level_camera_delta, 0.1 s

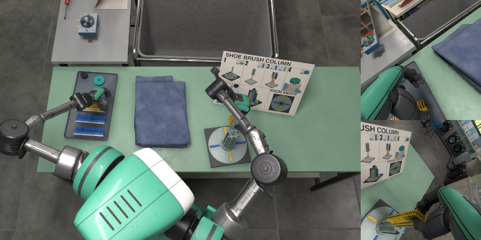R 238 1191 498, 1 98 -18, 99 2 16, 10, tips 15 33 123, 24 57 125, 7 58 125, -10 43 56, -22 42 51. L -348 1422 639, 18 98 -8, -15 -6 -99, 58, tips 15 -10 124, 24 -84 125, 6 -83 125, -10 -40 66, -22 -39 59. Base. Camera 1531, 1 93 36, 100 -1 0

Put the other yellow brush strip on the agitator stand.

R500500500500500500490t502519493i498491496m499489495r500499500l500500500 L448523508504495511501t500501500i500499500m500499500r500500500l500500500 B500500500
